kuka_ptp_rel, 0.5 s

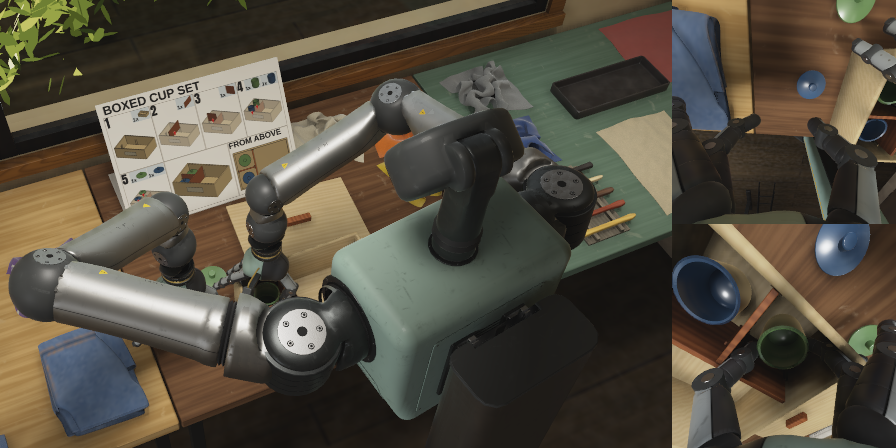R joints 85 -4 -116 84 -63 -2 139, 450 71 69, 0 1 -100, 77 63 1, 51, tips 0 -36 145, 23 100 132, 0 32 147, -23 89 140. L joints 101 50 -123 119 -65 -5 -122, 437 256 145, 1 -1 -100, -13 -99 1, 55, tips 0 37 145, 23 -103 129, 0 -35 146, -23 -102 129. Torso joints 791. Base. Camera -416 563 1554, 50 -38 -78, -55 -84 5

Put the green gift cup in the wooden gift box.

R: PTP_REL {A1 -0.22, A2 -0.02, A3 -0.14, A4 -0.22, A5 0.15, A6 -0.11, A7 -0.17}
R: GRIP(36.6)
R: SET_index({index_x 0.0, index_y 4.9, index_z -4.3})
R: SET_middle({middle_x 0.0, middle_y 1.8, middle_z 0.5})
R: SET_ring({ring_x 0.0, ring_y 2.8, ring_z -1.9})
L: GRIP(55.1)
